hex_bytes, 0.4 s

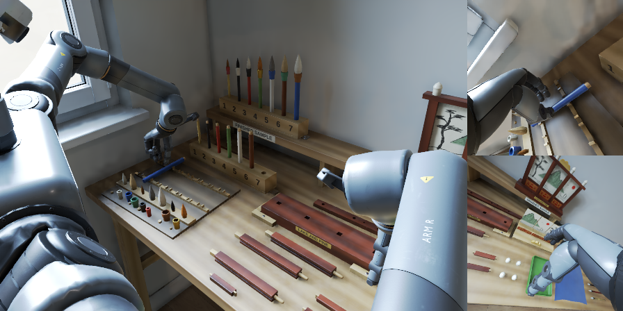R 239 449 438, 0 100 0, 87 0 50, 96, tips 17 -13 122, 29 106 123, 6 107 125, -18 107 121. L -274 642 1135, -3 100 -8, 76 -3 -65, 23, tips 17 -27 123, 25 -66 125, 6 -66 125, -13 -40 67. Base. Camera 711, -2 49 87, 100 5 0

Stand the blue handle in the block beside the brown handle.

8008008008008008000008008008008008008008008008008008008008068078CB800800800C1E800800800800800800800800800800800800800800800
